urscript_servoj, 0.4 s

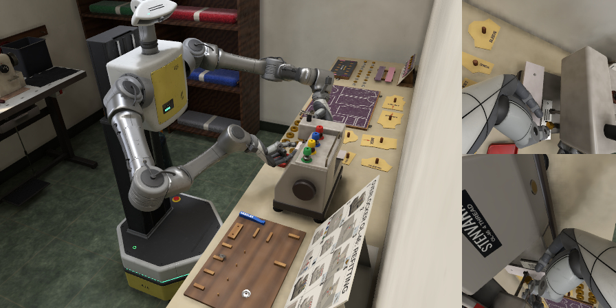R joints 51 54 -71 127 13 -46 -116, 642 -43 147, 75 65 12, 9 8 -99, 8, tips 16 33 134, 16 67 136, 7 47 80, -11 44 71. L joints 57 46 -42 97 92 -66 93, 679 54 162, -36 -86 -36, -72 1 69, 7, tips 16 -34 134, 17 -67 135, 7 -47 80, -11 -43 71. Torso joints 606. Base. Camera 949 -1158 894, -37 75 -55, 91 42 -4
servoj([0.8978, 0.9436, -1.2353, 2.2086, 0.2263, -0.7991, -2.0265]) # right
rq_move(236) # right
set_thumb([0.016, 0.033, 0.134]) # right
set_index([0.016, 0.067, 0.136]) # right
set_middle([0.007, 0.047, 0.080]) # right
set_ring([-0.011, 0.044, 0.071]) # right
servoj([0.9973, 0.7992, -0.7261, 1.7011, 1.6024, -1.1551, 1.6163]) # left
rq_move(237) # left
set_thumb([0.016, -0.034, 0.134]) # left
set_index([0.017, -0.067, 0.135]) # left
set_middle([0.007, -0.047, 0.080]) # left
set_ring([-0.011, -0.043, 0.071]) # left
set_torso([0.606])
set_base([0.000, 0.000, 0.0000])

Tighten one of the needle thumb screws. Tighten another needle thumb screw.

servoj([0.9392, 0.8987, -1.2430, 2.1519, 0.2536, -0.7968, -2.0325]) # right
rq_move(234) # right
set_thumb([0.015, 0.033, 0.134]) # right
set_index([0.016, 0.068, 0.136]) # right
set_ring([-0.011, 0.044, 0.072]) # right
servoj([0.9981, 0.7835, -0.7635, 1.7352, 1.5658, -1.1192, 1.6648]) # left
rq_move(236) # left
set_index([0.017, -0.068, 0.135]) # left
set_ring([-0.011, -0.044, 0.071]) # left
